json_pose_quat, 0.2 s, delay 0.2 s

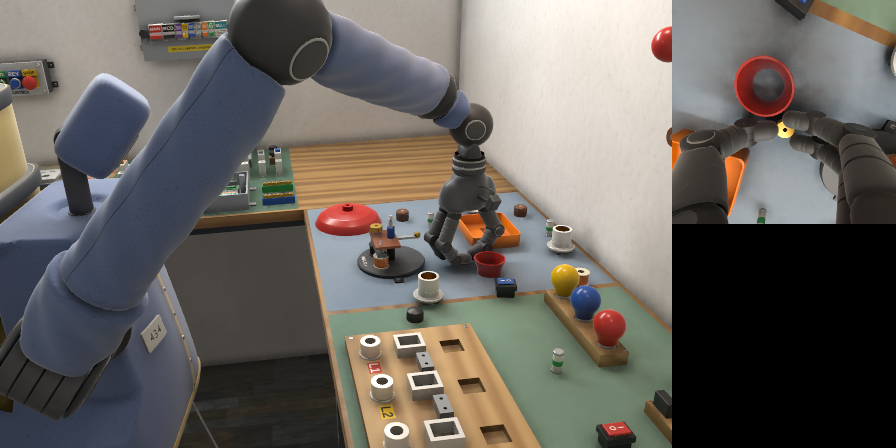R 719 116 11, 0 -1 -100, -92 -38 1, 8, tips 0 -18 159, 15 7 159, -15 18 160. Base. Camera 509 -975 571, -3 92 -40, 100 1 -4
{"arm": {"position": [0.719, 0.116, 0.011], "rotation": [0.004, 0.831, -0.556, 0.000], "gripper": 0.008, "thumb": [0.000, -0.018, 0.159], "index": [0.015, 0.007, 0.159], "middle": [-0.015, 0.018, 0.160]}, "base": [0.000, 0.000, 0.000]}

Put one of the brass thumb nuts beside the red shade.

{"arm": {"position": [0.719, 0.116, 0.007], "rotation": [0.005, 0.832, -0.555, -0.001], "thumb": [0.000, -0.019, 0.159], "index": [0.015, 0.008, 0.159], "middle": [-0.015, 0.019, 0.160]}}
